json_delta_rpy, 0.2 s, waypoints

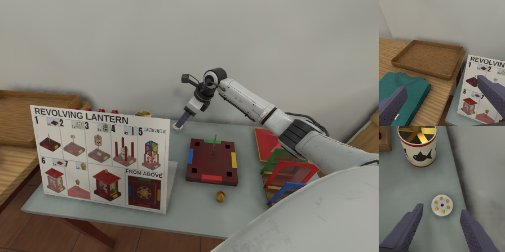R 627 -293 67, 39 28 -87, 58 -82 0, 68. L 470 333 411, 83 -17 -53, -18 -98 4, 128. Base. Head -30 44. Camera 141 -42 554, 62 -36 -69, -51 -86 0

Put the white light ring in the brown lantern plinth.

{"right": {"position": {"x": 5.8, "y": 3.5, "z": -9.0}, "rotation": {"roll": 0.0, "pitch": 0.0, "yaw": 2.0}}, "left": {"position": {"x": 0.0, "y": -0.1, "z": 0.0}}, "base": {"forward": -0.1, "left": 0.0, "turn_left": 0.0}, "head": {"pan": 0.2, "tilt": 0.0}}
